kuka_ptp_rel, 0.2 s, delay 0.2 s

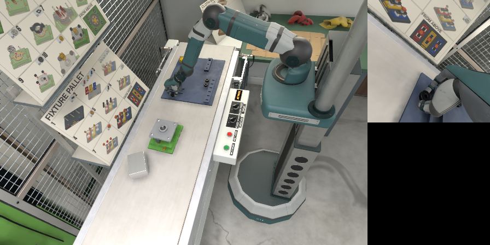R joints 8 67 92 -16 0, 660 -66 25, 0 0 -100, 99 -13 0, 10, tips 15 29 124, 15 64 125, 6 44 72. Torso joints 866. Base. Camera 159 843 1077, 28 -54 -79, -94 -31 -12

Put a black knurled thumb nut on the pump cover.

PTP_REL {A1 -0.03, A2 -0.46, A3 0.37, A4 0.09, A5 0.03}
GRIP(0.0)
SET_middle({middle_x 0.0, middle_y 0.1, middle_z -1.7})
